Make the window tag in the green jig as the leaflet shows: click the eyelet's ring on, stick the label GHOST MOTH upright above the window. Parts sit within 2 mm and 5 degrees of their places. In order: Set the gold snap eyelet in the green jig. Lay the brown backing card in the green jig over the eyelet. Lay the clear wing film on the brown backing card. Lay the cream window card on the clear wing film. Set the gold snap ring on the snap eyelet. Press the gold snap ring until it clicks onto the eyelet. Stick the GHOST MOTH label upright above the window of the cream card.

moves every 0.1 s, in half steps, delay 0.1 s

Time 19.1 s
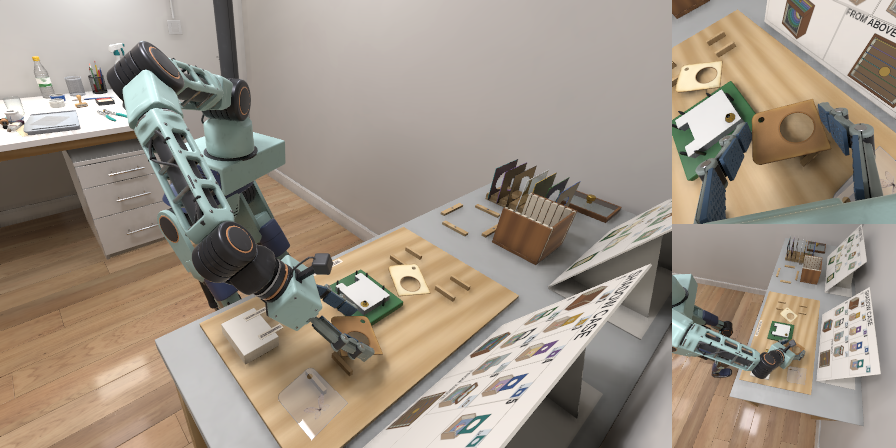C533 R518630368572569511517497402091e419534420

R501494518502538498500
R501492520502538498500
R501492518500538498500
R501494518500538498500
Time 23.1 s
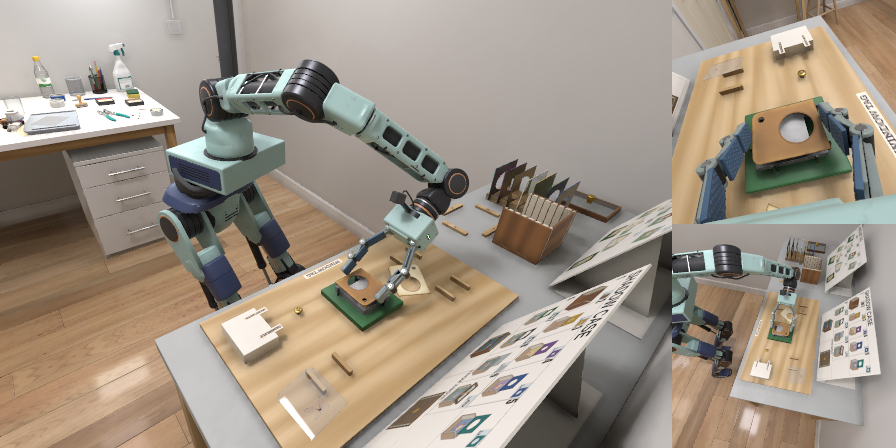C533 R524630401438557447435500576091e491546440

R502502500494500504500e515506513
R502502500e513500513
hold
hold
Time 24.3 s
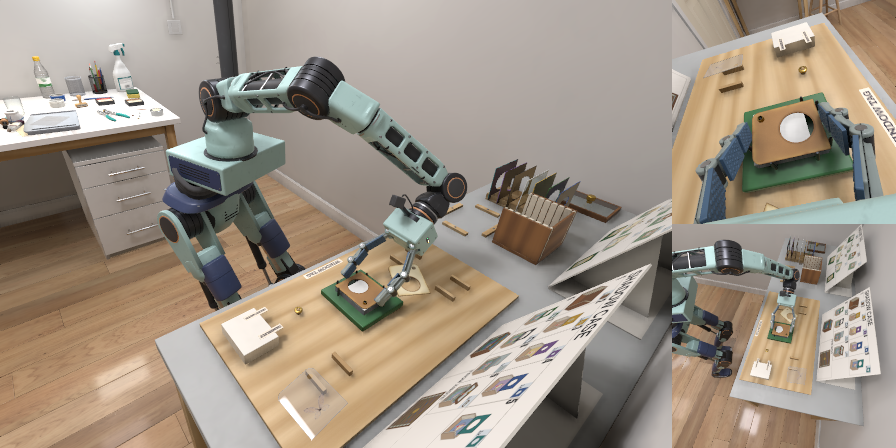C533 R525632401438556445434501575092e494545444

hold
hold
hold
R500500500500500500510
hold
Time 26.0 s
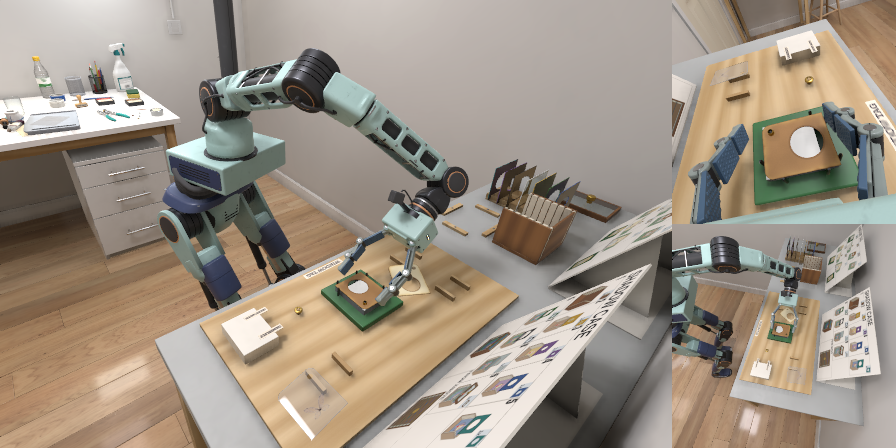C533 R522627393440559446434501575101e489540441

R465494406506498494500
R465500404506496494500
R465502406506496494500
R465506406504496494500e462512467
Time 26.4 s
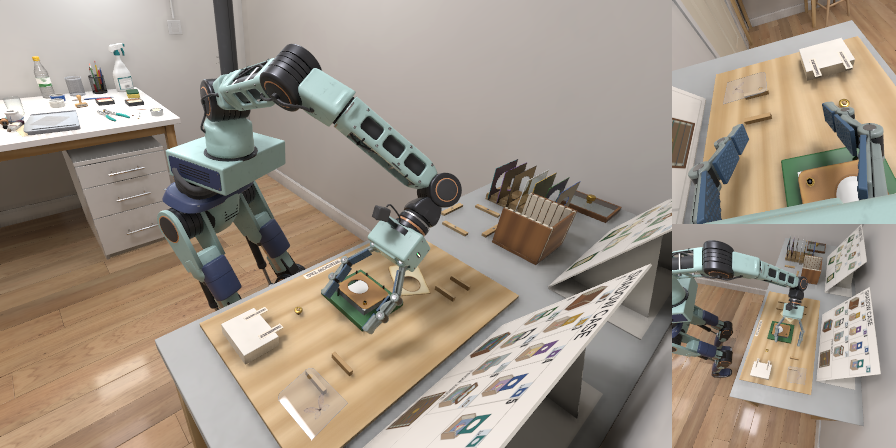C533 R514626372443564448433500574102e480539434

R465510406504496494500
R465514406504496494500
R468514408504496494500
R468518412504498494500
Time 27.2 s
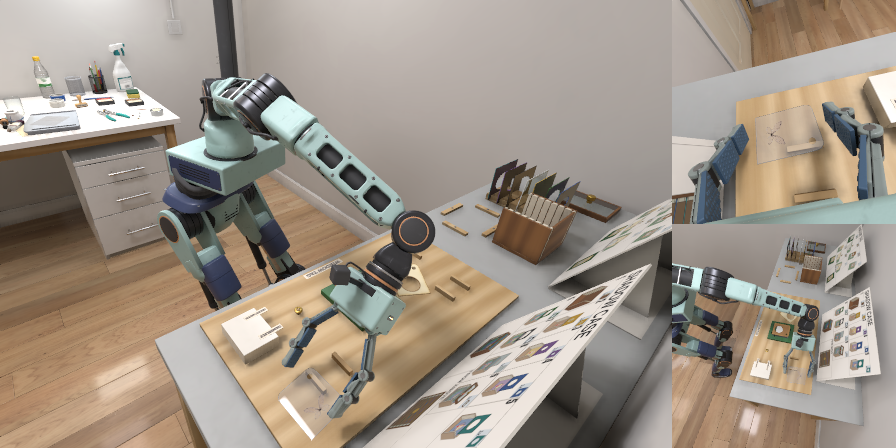C533 R502632341449570450431500572102e472551425

hold
hold
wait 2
R502512500
R502522500
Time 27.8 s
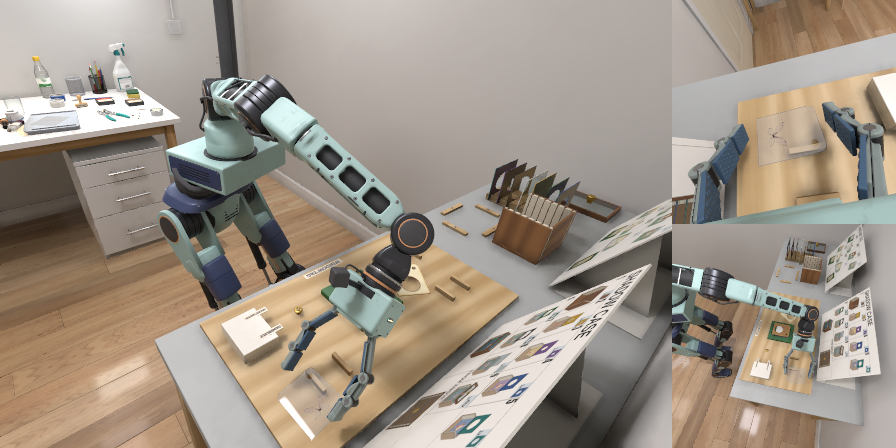C533 R502633340449570450430501572101e472551425

R502524500
R500516500
R500508500
R498504500
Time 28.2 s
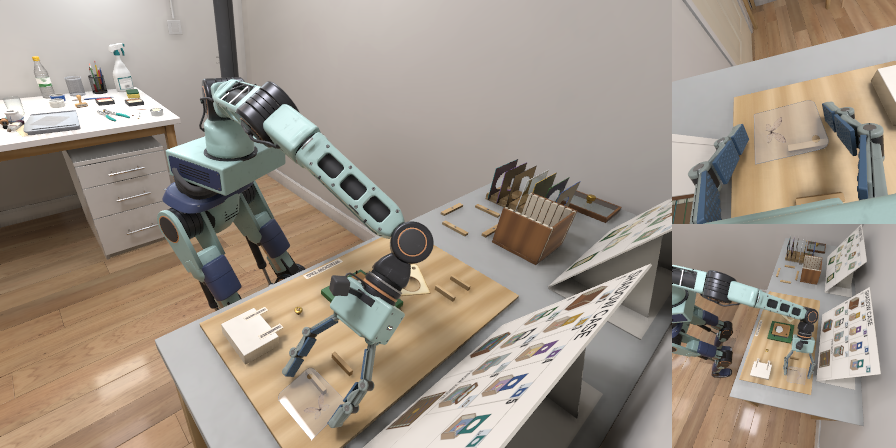C533 R502637340449570450430501572102e473554425

hold
hold
R500500500
hold
R500500500502500500488
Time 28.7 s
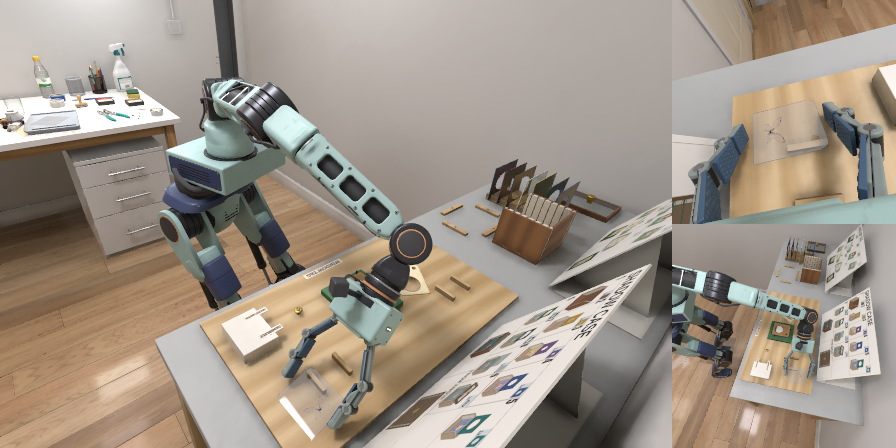C533 R502637340449570450430501572102e473554425

hold
R500500500500500500500
hold
hold
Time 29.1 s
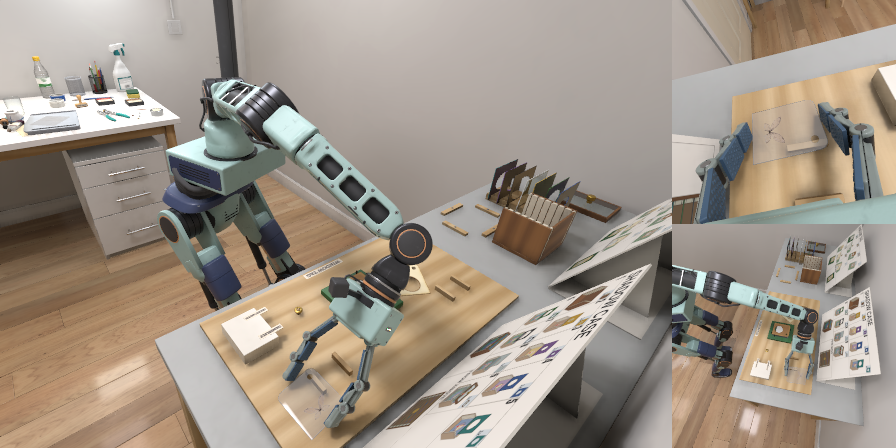C533 R502637340449570450430501572092e473554425

hold
R500492502500500500497
R502482504500496500500
R505480510500484500500
R507482520498474500500
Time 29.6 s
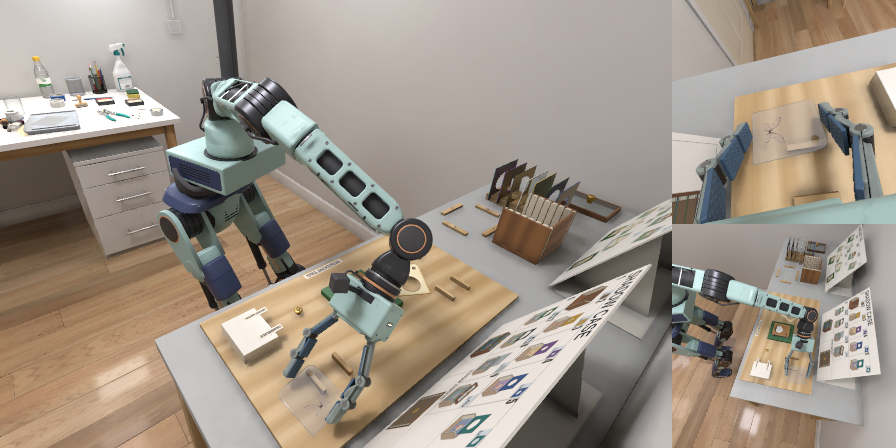C533 R503634341452570447427501568091e470549425

R508486526498466502500
R508488528498462502500
R506492528498462500500
R508492528500462500500e458446507
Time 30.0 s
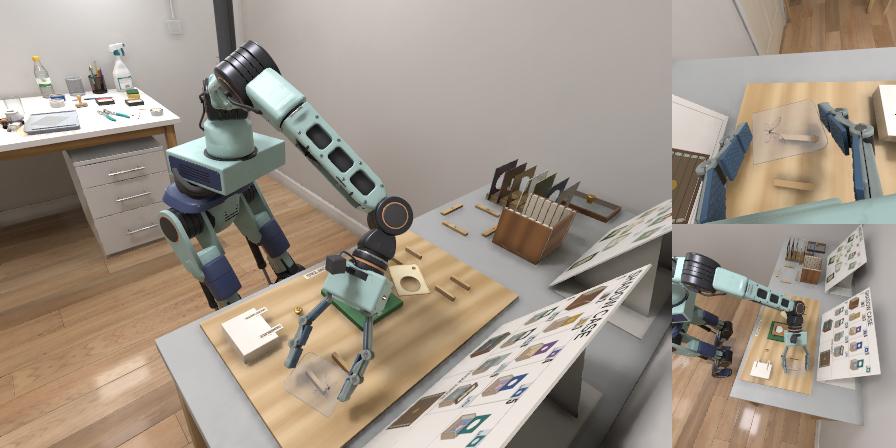C533 R505632347467568435411501546091e463534426

R506492528500462502500e460452507
R508492528498462502500e465456510
R508494530498462500500
R508496528498462500500
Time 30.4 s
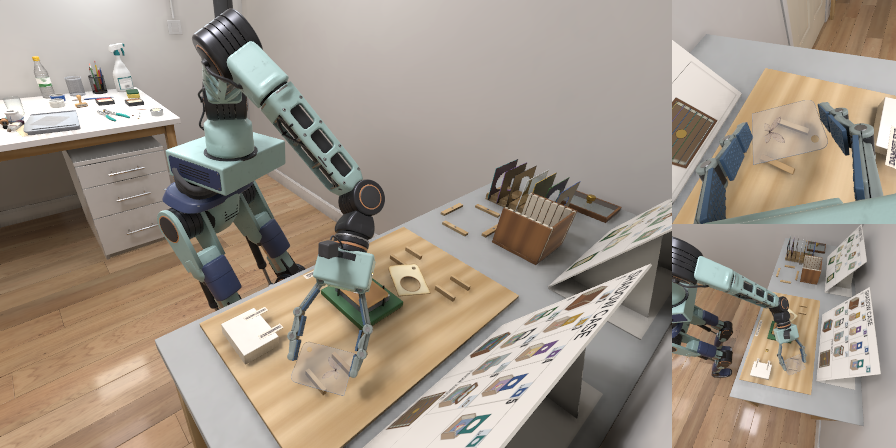C533 R506630353487567427402500518091e454524428

R508494526498462500500
R508496528500464500500
R508496528498462500500
R508494526498462500500
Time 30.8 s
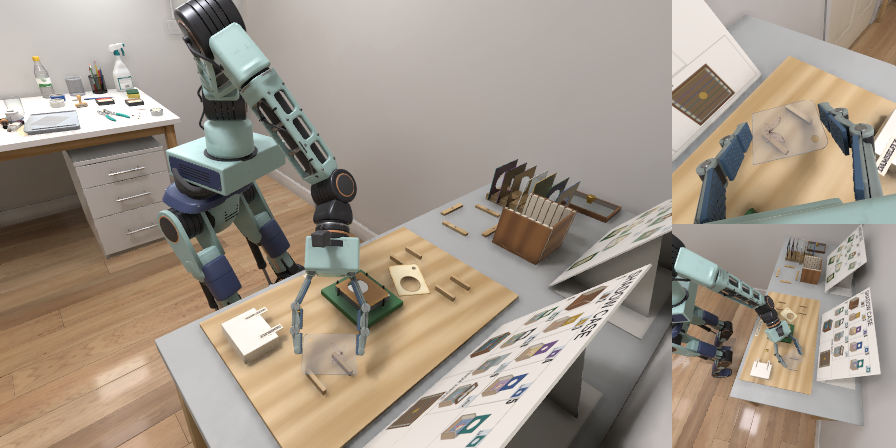C533 R508629359508566425401500489091e447517431

R508496526498462500500
R508496526498462498500
R506496528498460498500
R506496526498460498500
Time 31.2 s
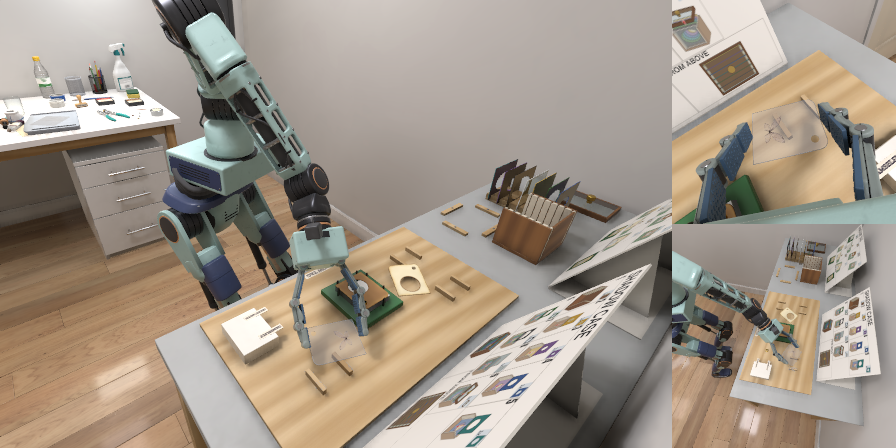C533 R510628365530564429408500461091e437513432

R508496526498462498500
R508498526498462498500
R508496526498460498500
R508496524498462498500
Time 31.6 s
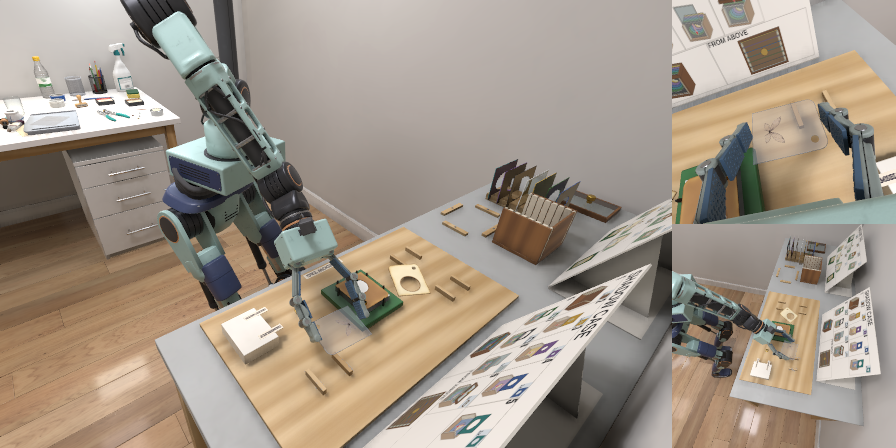C533 R511628370549563440423499436091e424515431

R508498524498462498500
R510498523500460498500
R508496524500460496500
R508496524498460496500
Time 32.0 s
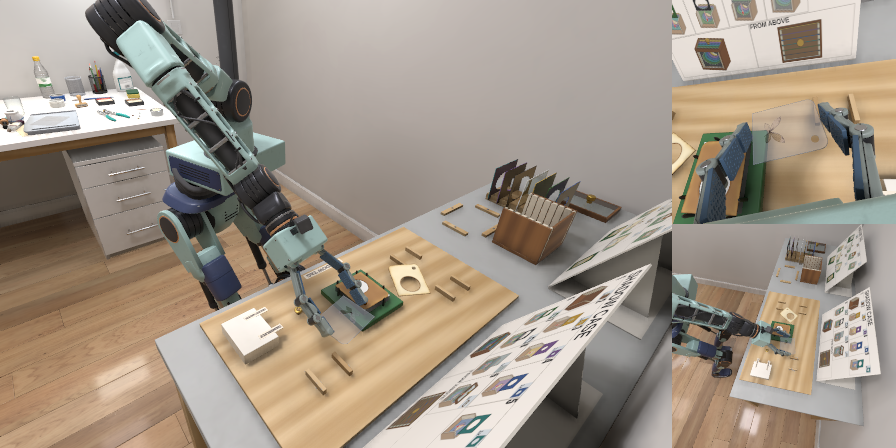C533 R513627376565562456445499417091e409521429

R508498522498462496500
R510498523500462496500
R510498523500460496500
R508498522500460496500
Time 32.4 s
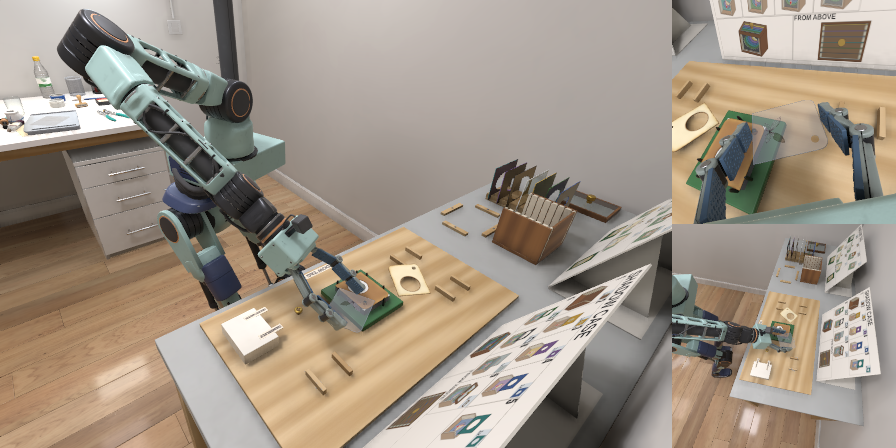C533 R515627381576561477471499404091e396533427

R508500522500460496500
R508500524500462496500
R510500523500462496500
R510500523500462498500
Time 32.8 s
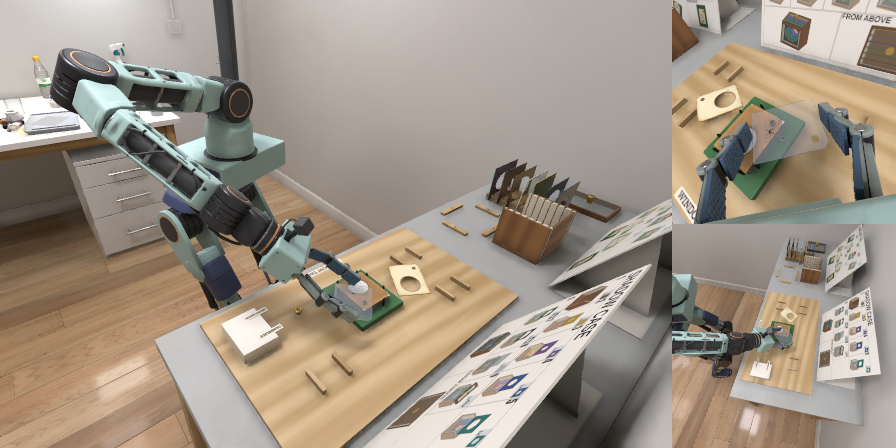C533 R516627386581559500500499400091e390547425

R512500523500462498500
R512500523500462496500
R512502523502462496500e525554480
R512504523502462498500
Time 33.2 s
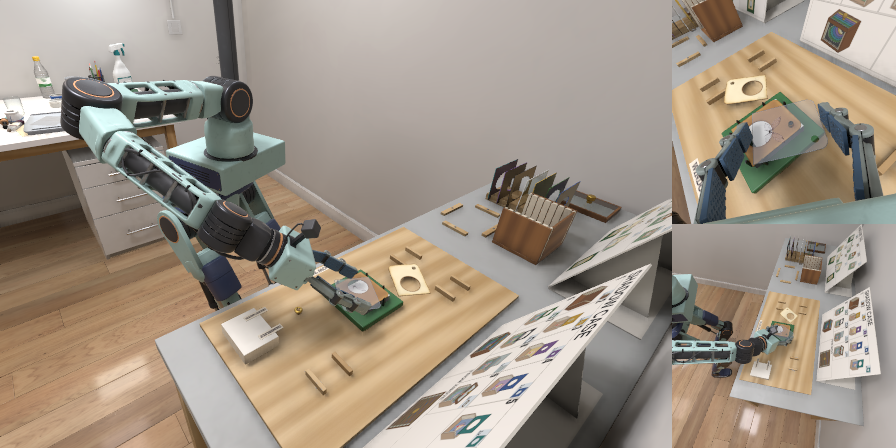C533 R519627391579557523529499404091e393558421

R512504525500460498500
R512504525500460498500
R512504523502464498500
R511506519502466498500
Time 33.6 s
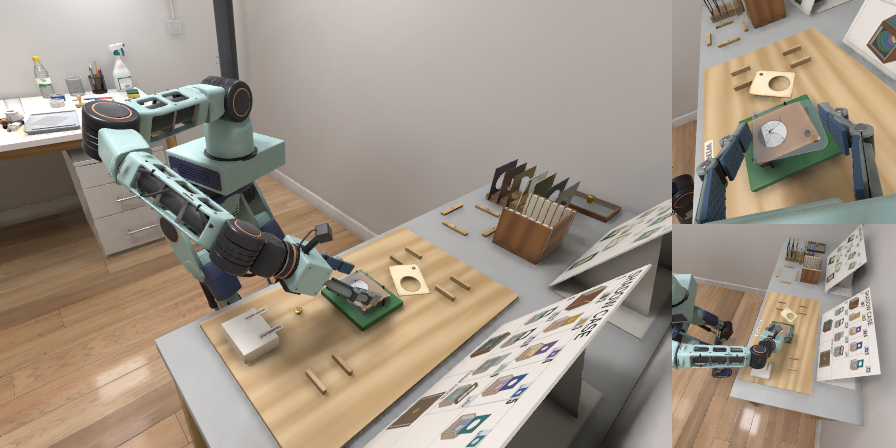C533 R521628397569556545555499417091e404565416

R507510516502476498500
R505512510500488500500
hold
hold
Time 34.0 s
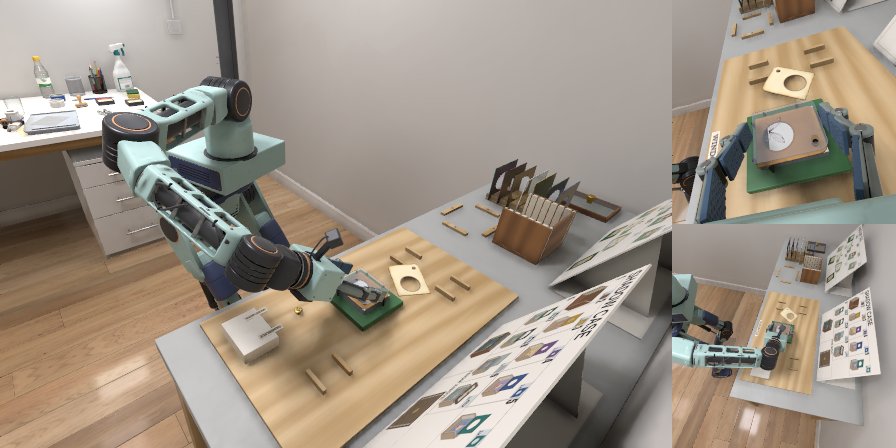C533 R522630399564555554565499424091e411567414

R500500500500500500500
hold
R500502500
R500506498502500500500
R500512498
R500512498
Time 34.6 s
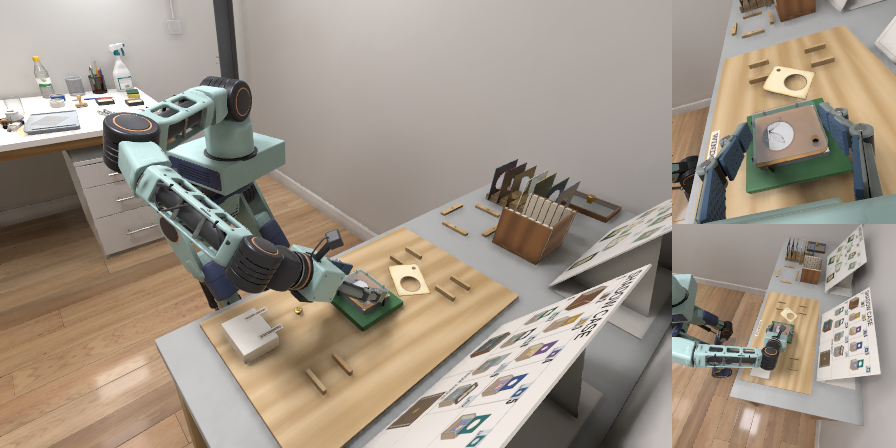C533 R522631399564555554565500424091e411568414

R500510500
Re502512500
hold
hold
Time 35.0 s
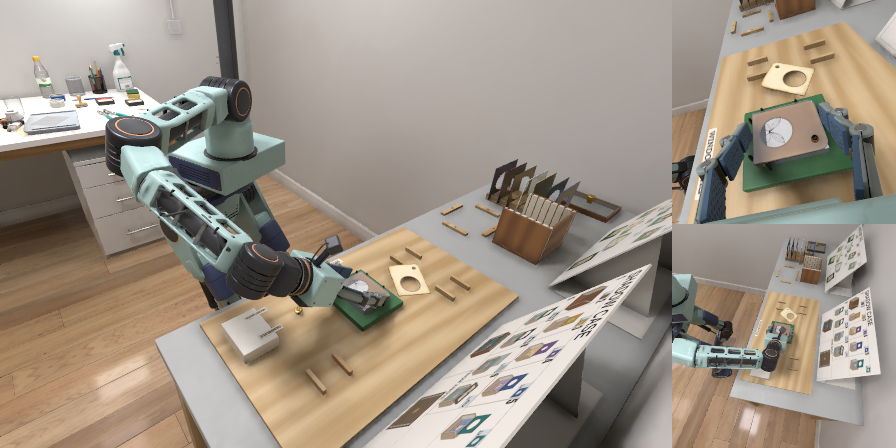C533 R522633399564555554565500424091e412570414

R500500500500500500510
hold
hold
hold
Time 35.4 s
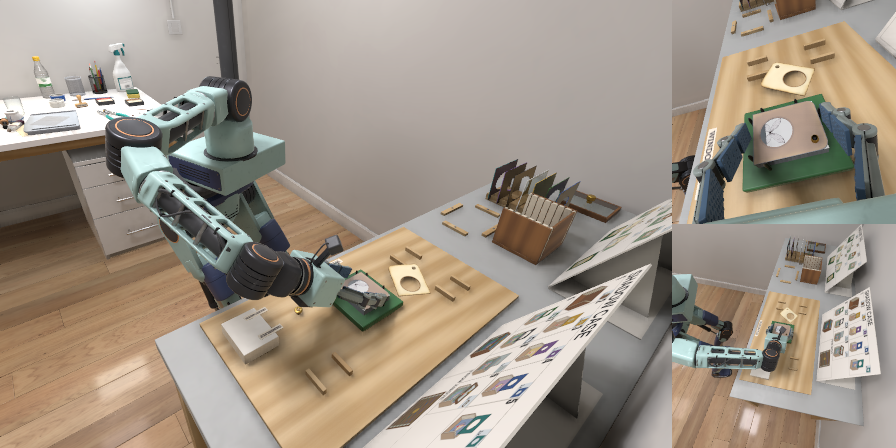C533 R522633399564555554565500424102e412570414

R500498500
R500486500
R500476500
R500482500
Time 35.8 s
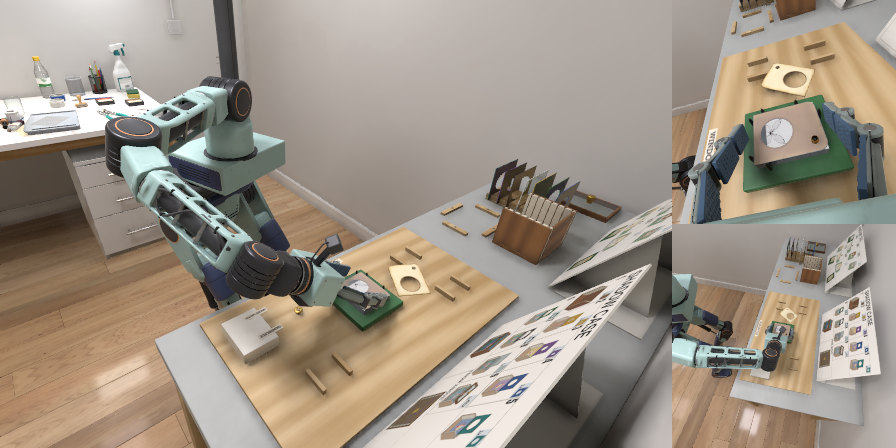C533 R522631399564555554565500424102e411568414

hold
hold
R500500500
R502500500500498500484
R508494503498492502500
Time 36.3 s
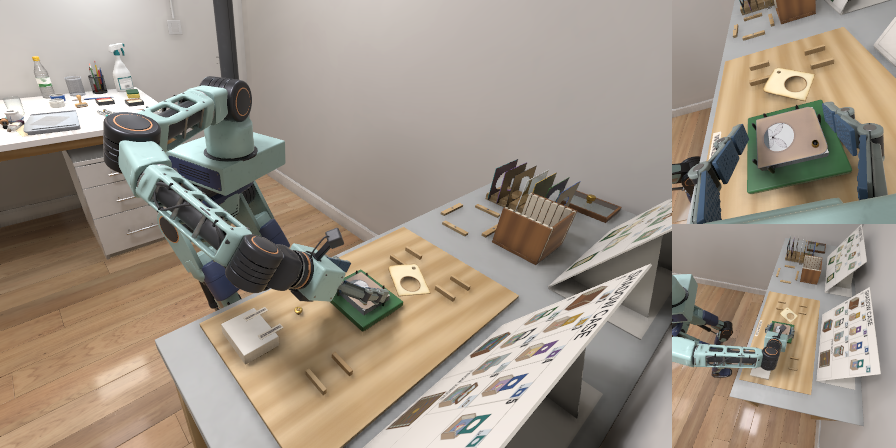C533 R522629399563555554565500424101e412567414

R515490507496484504500
R525488512494476506500e566490491
R531488516491470509500e582492492
R535492518489466509500
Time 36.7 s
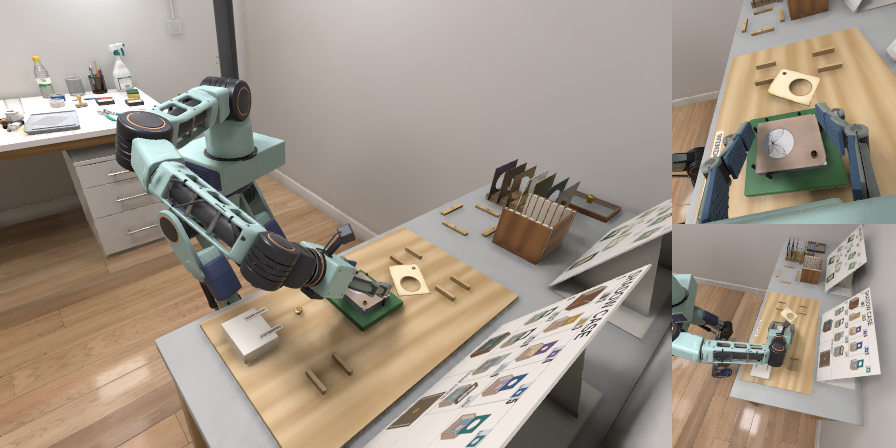C533 R526627401554559561575500434086e424565413

R535494520487466509500
R535498520485466509500
R533500520485466509500
R533504518483468509500
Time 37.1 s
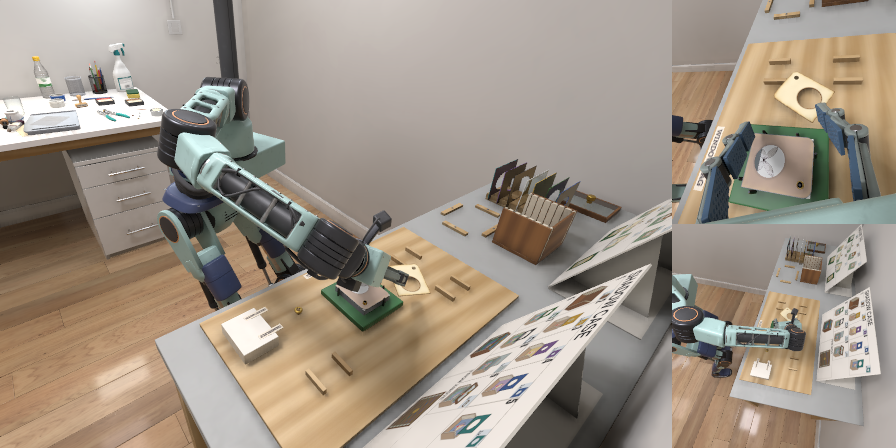C533 R534626405533568565589500455085e446563414

R531504518480470507500
R529504520478468506500
R529506520478470506500
R529508518478472506500
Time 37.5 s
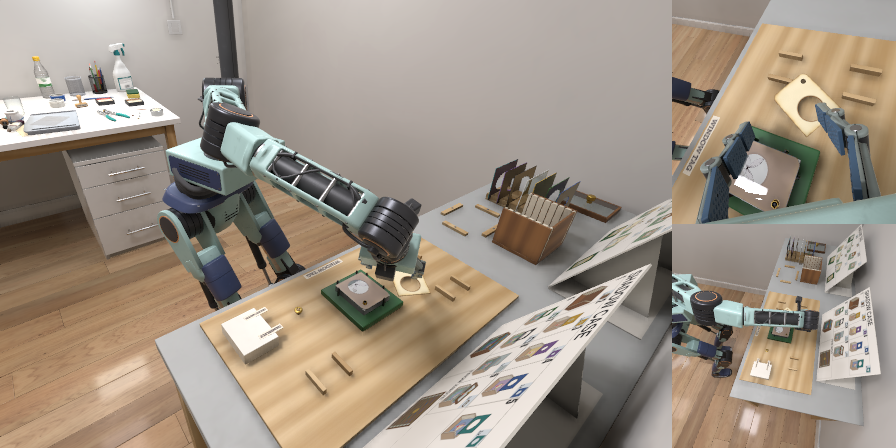C533 R540627409514579560598500478086e462559419

R527510518476470504500
R527512518474470502500
R525514518474472500500e527484514
R523516518476474500500e519482515
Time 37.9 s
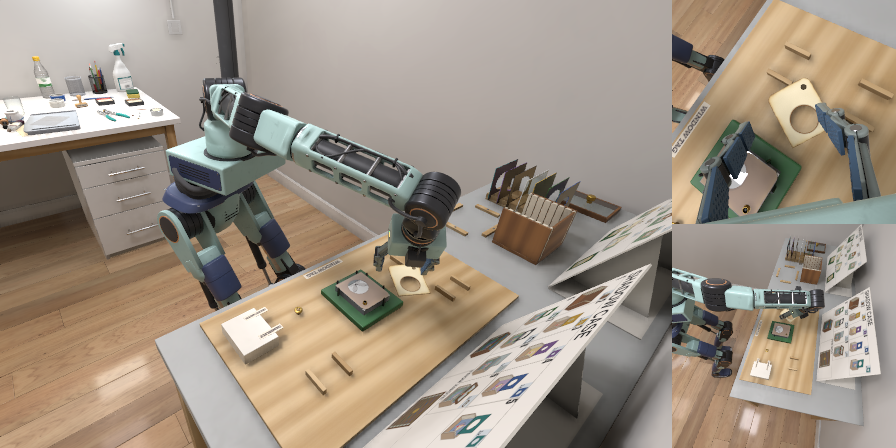C533 R546629413500588547600501500086e471555423

R523518518476474498500e517478513
R519516515480478497500e511484509
R513514509486486497500
R506510504492492499500
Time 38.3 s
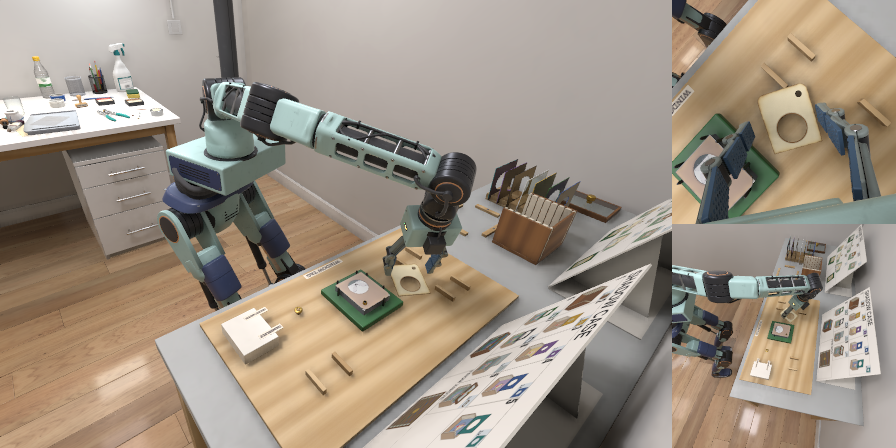C533 R551633416494595531598501517086e474552425

hold
hold
hold
R502512500
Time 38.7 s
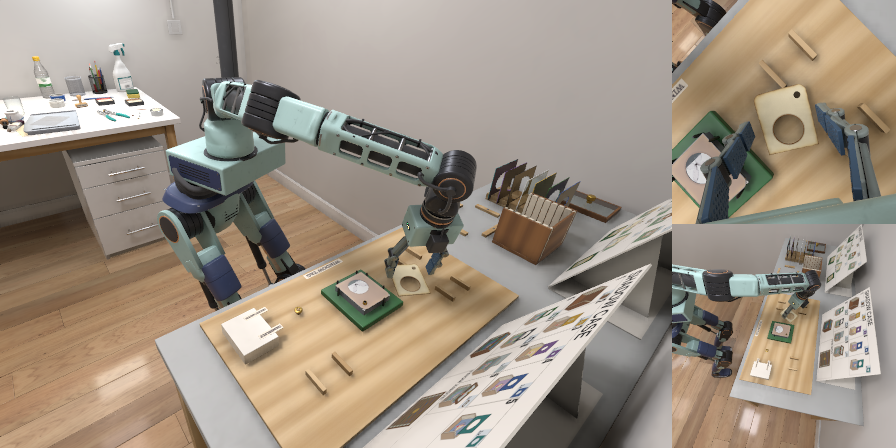C533 R551634416493595529598501520086e474552426

R502524500502502500500
R500524500
R500516500
R500510500
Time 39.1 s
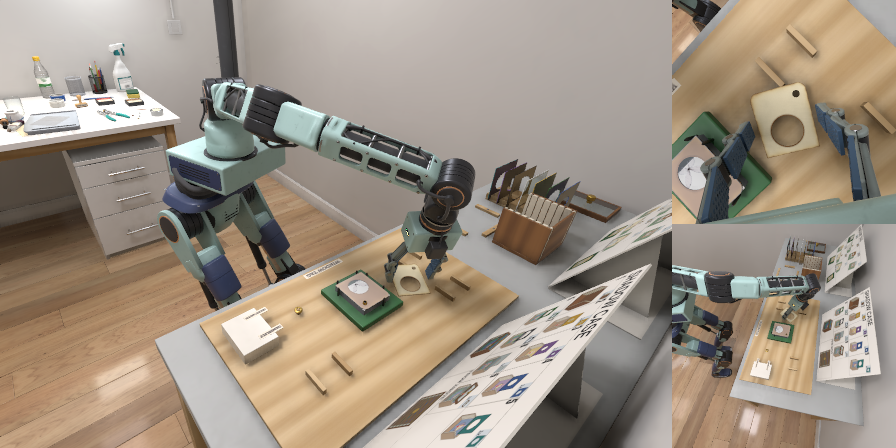C533 R551638416493595530598501519086e474554426

hold
hold
hold
R500500500500500500488
hold
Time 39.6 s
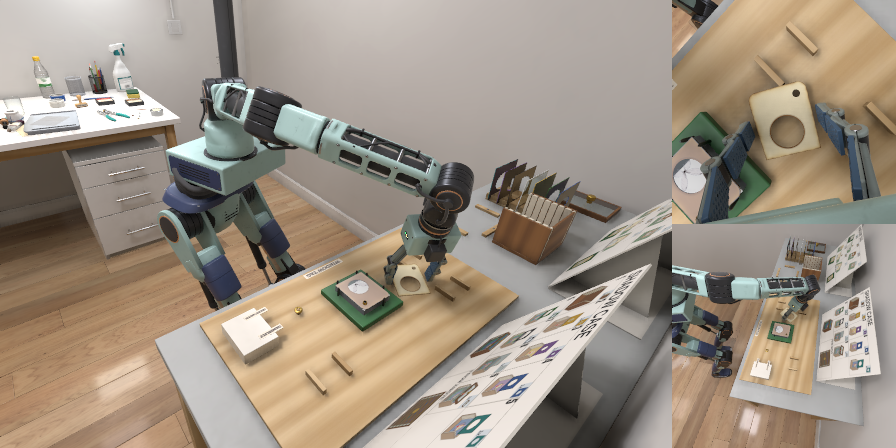C533 R551639416493595530598501519085e474555426

hold
hold
hold
hold
R500490500
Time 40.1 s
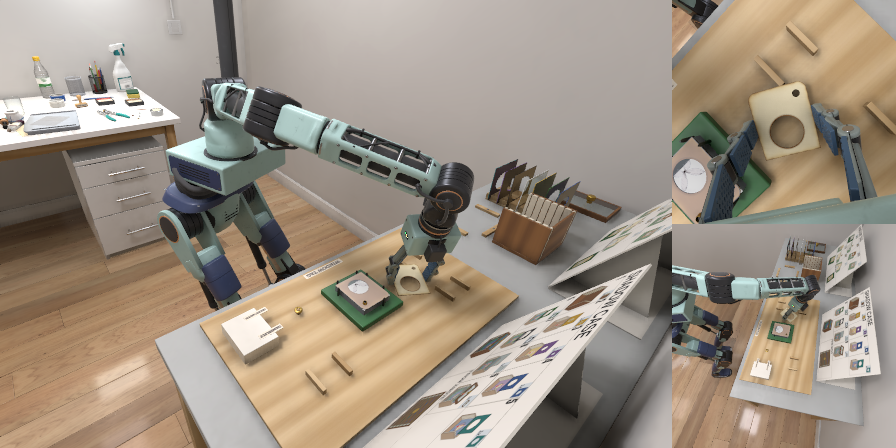C533 R551639416493595530598501519075e474555426

R498478498502502500500
R496470496508512501500
R491470493514524501500
R489472491518530501500
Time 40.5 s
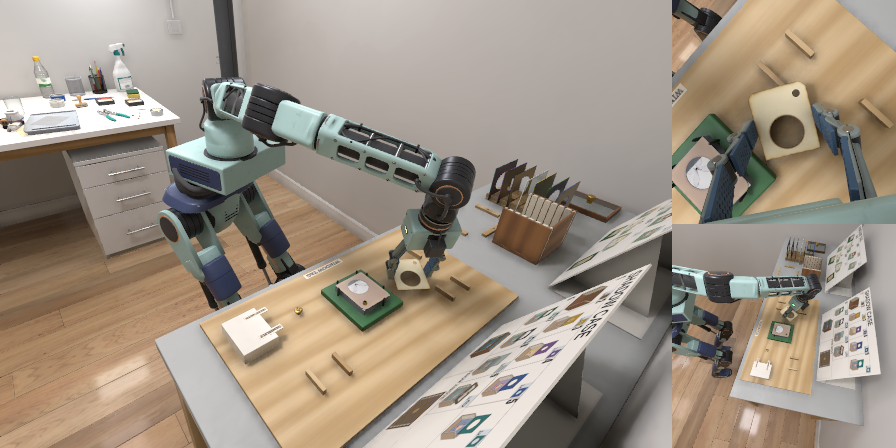C533 R551633416496593535600500510075e473553425

R487474491520532501500
R487480491520532501500
R487484491518532499500e458512479
R487484491518534497500
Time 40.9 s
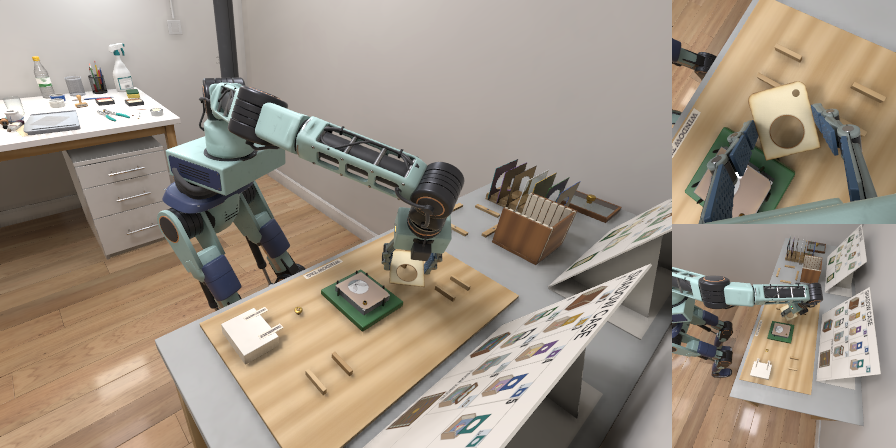C533 R548628414507587548599501485075e466555421

R485486491518534495500
R483488491518532495500
R483488491518534495500
R485488491514534495500
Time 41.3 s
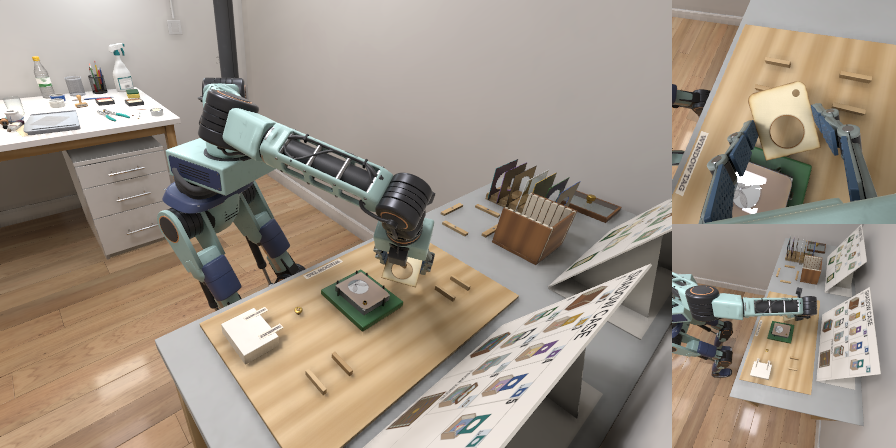C533 R544626412523580555592501460075e452555416

R485490491512534493500
R483492491512536493500
R481492491512536493500e415498492
R481492493510536493500e414498496
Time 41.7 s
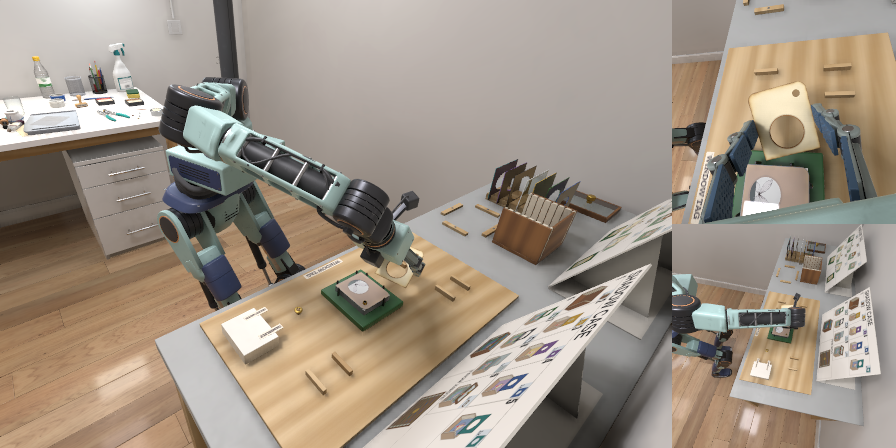C533 R541624410541574553578501438075e436553414

R483496493506536494500
R483496493504538494500
R484496495504538496500
R482496495502538498500
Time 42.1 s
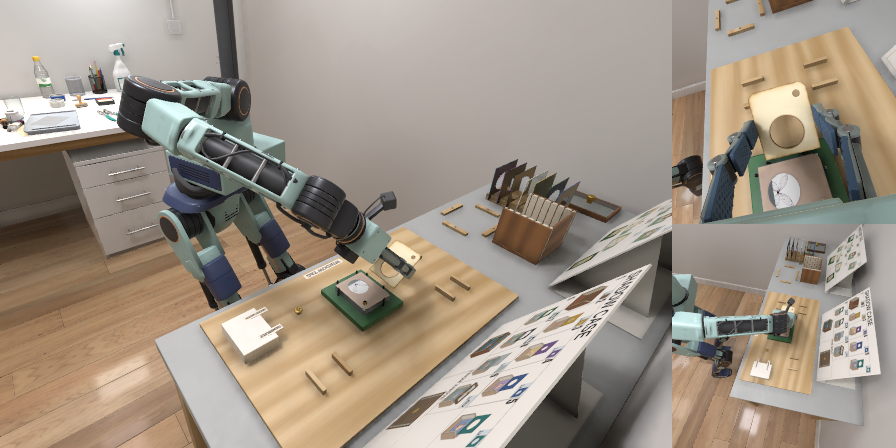C533 R538623408558570541557500418075e419549415

R482498495502538498500
R484498495500536500500
R486498495498536504500e474444524
R486498495498538506500
